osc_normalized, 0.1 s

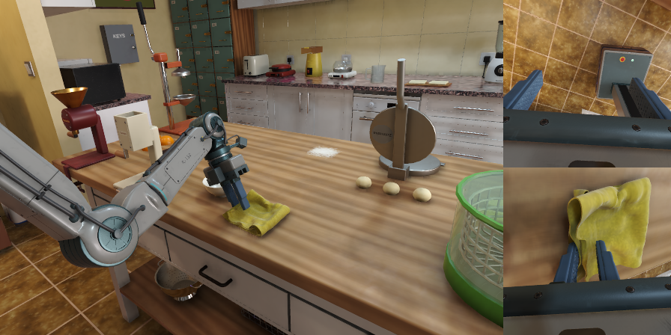R 547 -502 26, -11 -42 -90, -23 -87 43, 22. L 451 379 336, 0 0 -100, 0 -100 0, 110. Camera -95 -826 427, 84 38 -38, 38 -92 -6

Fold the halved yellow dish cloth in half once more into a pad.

[0.000, 0.000, 0.000, 0.000, 0.000, 0.000, 0.61, 0.000, 0.000, 0.000, 0.000, 0.000, 0.000, -1.00]
